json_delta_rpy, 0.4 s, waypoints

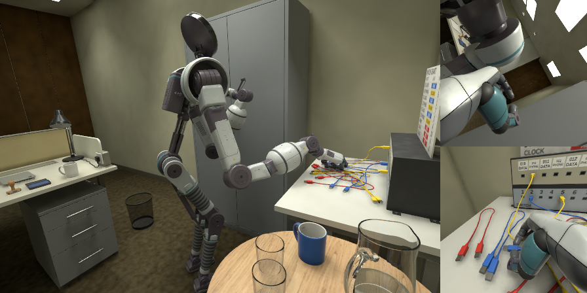R 719 -420 780, 49 29 -82, 52 -85 1, 2, tips 25 42 133, 26 75 135, 9 53 90. L 314 237 1276, 17 97 18, 98 -18 1, 7, tips 24 -39 133, 26 -78 136, 9 -54 93. Base. Camera -336 -1247 1251, 38 89 -24, 91 -40 -7

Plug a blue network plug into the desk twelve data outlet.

{"right": {"position": {"x": -0.1, "y": -0.1, "z": -0.2}, "rotation": {"roll": 0.0, "pitch": 0.1, "yaw": 0.2}, "grip": 0.05, "thumb": {"thumb_x": -1.0, "thumb_y": -3.7, "thumb_z": 1.2}, "index": {"index_x": -0.5, "index_y": 1.2, "index_z": -0.1}, "middle": {"middle_x": 0.0, "middle_y": 0.6, "middle_z": 2.6}}, "left": {"position": {"x": 0.3, "y": -0.9, "z": -0.3}, "thumb": {"thumb_x": 0.3, "thumb_y": -1.0, "thumb_z": -0.1}, "index": {"index_x": 0.0, "index_y": 0.2, "index_z": -0.7}, "middle": {"middle_x": 0.0, "middle_y": -0.1, "middle_z": -0.8}}, "base": {"forward": -0.1, "left": 0.1, "turn_left": 0.1}}
